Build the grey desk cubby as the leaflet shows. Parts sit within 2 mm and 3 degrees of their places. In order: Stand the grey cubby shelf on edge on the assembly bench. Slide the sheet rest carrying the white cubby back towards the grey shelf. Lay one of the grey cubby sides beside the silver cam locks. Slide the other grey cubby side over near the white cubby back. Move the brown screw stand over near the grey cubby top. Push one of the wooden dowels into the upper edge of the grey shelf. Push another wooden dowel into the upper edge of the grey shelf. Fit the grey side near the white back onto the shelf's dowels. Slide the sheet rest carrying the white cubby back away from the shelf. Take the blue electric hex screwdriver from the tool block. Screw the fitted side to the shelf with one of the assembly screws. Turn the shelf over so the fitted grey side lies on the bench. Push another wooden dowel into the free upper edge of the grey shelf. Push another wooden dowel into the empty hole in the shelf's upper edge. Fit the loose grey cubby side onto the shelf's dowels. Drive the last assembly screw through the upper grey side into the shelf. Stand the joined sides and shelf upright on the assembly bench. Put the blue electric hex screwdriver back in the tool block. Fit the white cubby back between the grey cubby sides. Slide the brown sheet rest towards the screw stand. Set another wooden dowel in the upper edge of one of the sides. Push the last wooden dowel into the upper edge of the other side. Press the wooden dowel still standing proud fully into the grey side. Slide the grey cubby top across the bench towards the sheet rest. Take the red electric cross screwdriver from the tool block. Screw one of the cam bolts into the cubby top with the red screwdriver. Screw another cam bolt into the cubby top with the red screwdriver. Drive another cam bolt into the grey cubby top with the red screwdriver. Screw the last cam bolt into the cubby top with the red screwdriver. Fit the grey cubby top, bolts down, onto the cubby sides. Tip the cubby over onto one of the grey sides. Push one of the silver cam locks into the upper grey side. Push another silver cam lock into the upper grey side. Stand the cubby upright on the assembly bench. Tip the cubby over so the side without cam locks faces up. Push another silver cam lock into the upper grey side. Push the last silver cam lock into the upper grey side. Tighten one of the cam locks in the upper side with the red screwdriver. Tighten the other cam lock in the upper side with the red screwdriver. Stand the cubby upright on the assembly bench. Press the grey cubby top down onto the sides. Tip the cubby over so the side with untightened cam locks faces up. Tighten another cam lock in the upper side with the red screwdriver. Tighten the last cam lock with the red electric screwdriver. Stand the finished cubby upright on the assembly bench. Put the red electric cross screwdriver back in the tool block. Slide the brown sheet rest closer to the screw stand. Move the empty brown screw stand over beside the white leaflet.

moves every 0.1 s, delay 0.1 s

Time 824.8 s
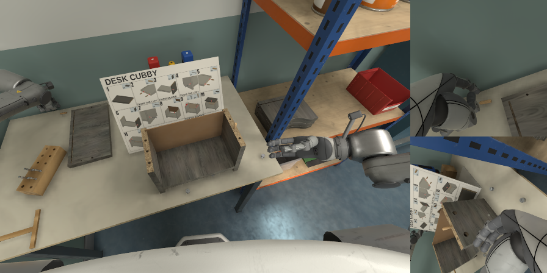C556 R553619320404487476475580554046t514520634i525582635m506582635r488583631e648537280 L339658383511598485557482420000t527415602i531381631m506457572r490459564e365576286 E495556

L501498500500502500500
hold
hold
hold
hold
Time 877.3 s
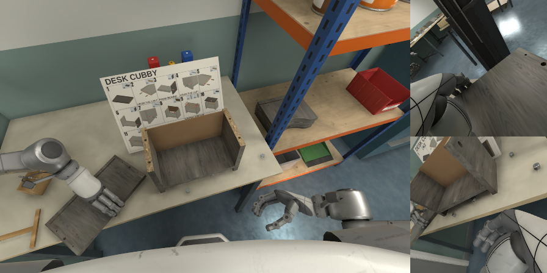C556 R545656279421530447463545581046t514520634i525582635m506582635r488583631e652572258 L408670296498600503417496556104t506535617i524363618m506364619r488364616e350563262 E495556

L501502499498520499500t499489507
L500502498499519500500t499489507m500502501
L500502499499519499500t499489507
L500502499499519499500t499489507
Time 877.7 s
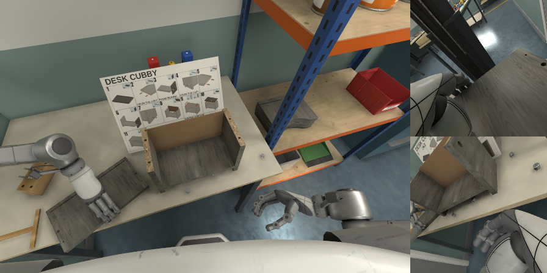C556 R545656279421530447463545581046t514520634i525582635m506582635r488583631e652572258 L408670296498600504434496575104t506535617i524364618m506364619r488364616e352564268 E495556

L499502498499519500500t499489507r500502501
L498502498498517500500t499489506
L497502498498514500500t499489506
L496502498499511500500t498489506
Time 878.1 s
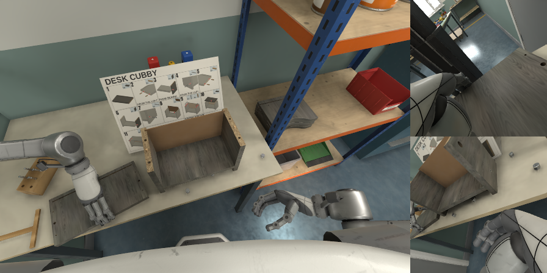C556 R545656279421530447463545581046t514520634i525582635m506582635r488583631e652572258 L408669296499600504453497588104t506535618i524363618m506364619r488364616e354565272 E495556

L496503497499510500500t498490506
L496503497498510500500t498490506m501503501
L497503498498509500500t498490506
L497503498499508500500t498490506r501503502
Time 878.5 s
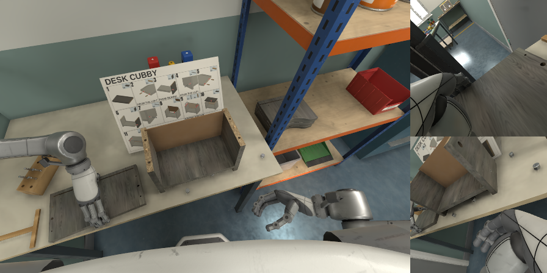C556 R545656279421530447463545581046t514520634i525582635m506582635r488583631e652572258 L407670295499600504464496593104t506535618i524363618m506364619r488364616e355565274 E495556

L498502498499506499500t498490506
Lt498490506
Lt498490506m501502501
L499502499t498490506
L499502499498502500500t498492505i501503502r500502501
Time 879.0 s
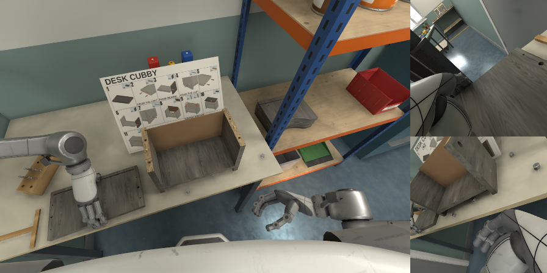C556 R545656279421530447463545581046t514520634i525582635m506582635r488583631e652572258 L406670295500600504468496595104t506535618i524363618m506364619r488365616e355565275 E495556

Lt499498502i500501501m500501501r500501500
L499500499t500501500i500500499m500500499r500500499
L499497499t500501500i500499499m500499499r500499499
L499495499t500500499m500498498r500498499
L500496499t500501499i500498498r500498499
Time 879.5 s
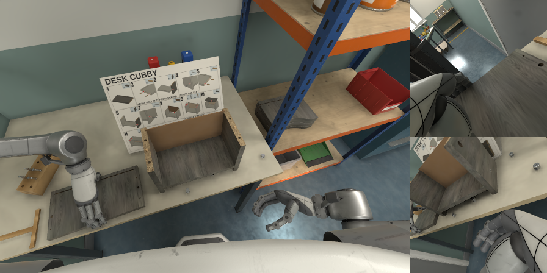C556 R545656279421530447463545581046t514520634i525582635m506582635r488583631e653572258 L406669295500600503469497595104t506537617i524362617m506363618r488365615e356564275 E495556

Lt500502498i500496496m500496496r500495496
Lt500503498i501495494m500495494r500493493
Lm500496495
Li501499498
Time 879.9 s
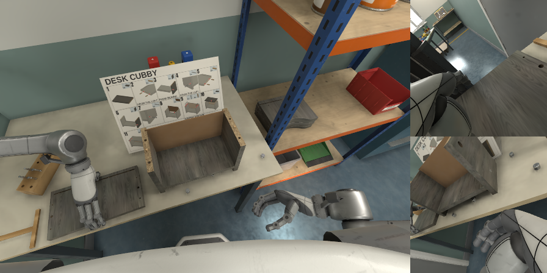C556 R545656279421530447463545581046t514520634i525582635m506582635r488583631e653572258 L406668295500600503469498595104t506538615i524358612m506358613r488358610e356564275 E495556

hold
hold
L499499499
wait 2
L500500499
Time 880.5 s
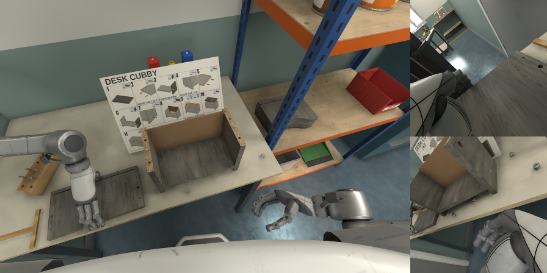C556 R545656279421530447463545581046t514520634i525582635m506582635r488583631e653572258 L406668295500600503469498595104t506539615i525358611m506357612r488356608e356564275 E495556

hold
R500497499 L500498499
R500492499e500493499 L500492499e501491503
R500484499e500485499 L500484499e501482503
R500477499e500478500 L500476499e501477502
R500472499e501474501 L500472499e500475500
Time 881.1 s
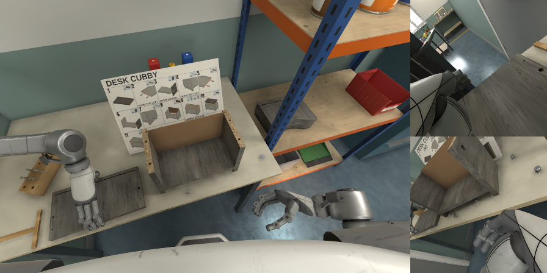C556 R545655279421530447463545581046t514520634i525582635m506582635r488583631e653572257 L406668295500600502469498595104t506539615i525358611m506357612r488356608e356563275 E495556

R500474499e500475501 L500474500e500477500
R500476499e500476501 L500476499e500478501
R500478499e500478501 L500478499e501479501
R500477499e500478501 L500477499e501478501
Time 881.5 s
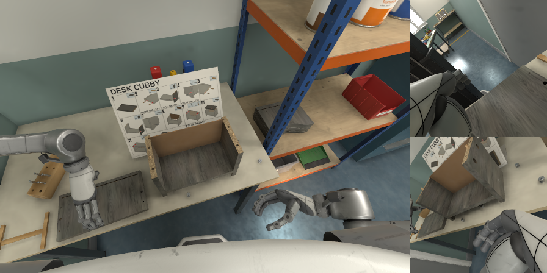C556 R545654279421530447463545581046t514520634i525582635m506582635r488583631e653571257 L406667295500600503469498595104t506539615i525358611m506357612r488356608e355563275 E495556

R500478499e500479501 L501478499e501479501
R500482498e499482501 L501482499e502482502
R500490499e498490501 L500490499e502489503
Re499497501
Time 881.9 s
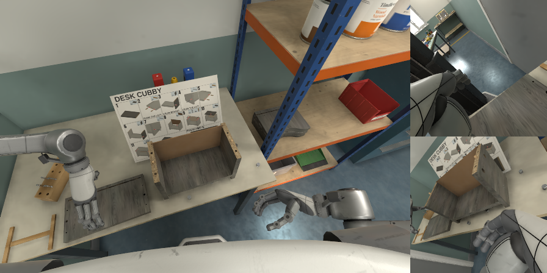C556 R545655279421530447463545581046t514520634i525582635m506582635r488583631e653571257 L406667295500600503469498595104t506539615i525358611m506357612r488356608e356563275 E495556

R500500499
hold
hold
hold
